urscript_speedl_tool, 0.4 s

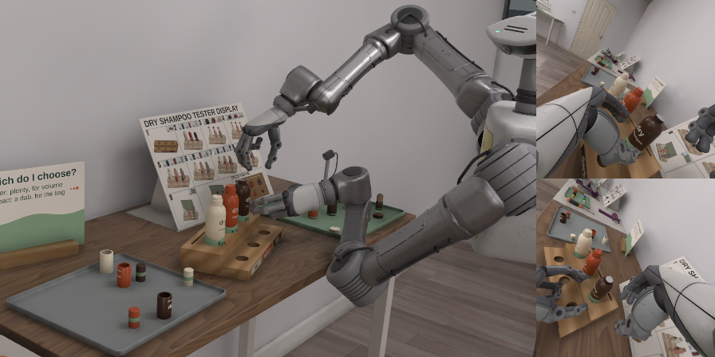R 11 480 1750, 0 100 0, -94 0 -35, 38, tips 14 24 134, 25 78 135, 7 78 135, -11 44 71. L 25 552 1657, -84 37 39, 43 1 90, 57, tips 13 -15 134, 25 -87 136, 7 -87 135, -11 -43 71. Base. Camera 1497, 2 28 96, 100 -7 0

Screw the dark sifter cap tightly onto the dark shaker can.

speedl(in_tool([-0.142, -0.171, 0.059, 0.00, 0.00, -0.93]), a=5) # right
rq_move(163) # right
set_thumb([0.000, 0.000, 0.000]) # right
set_index([0.000, 0.000, 0.000]) # right
set_middle([0.000, 0.000, 0.000]) # right
set_ring([0.000, 0.000, 0.000]) # right
speedl(in_tool([0.002, 0.002, 0.015, 0.00, 0.00, 0.00]), a=5) # left
rq_move(116) # left
set_thumb([0.000, 0.000, 0.000]) # left
set_index([0.000, 0.000, 0.000]) # left
set_middle([0.000, 0.000, 0.000]) # left
set_ring([0.000, 0.000, 0.000]) # left
set_base([0.000, 0.000, 0.000])
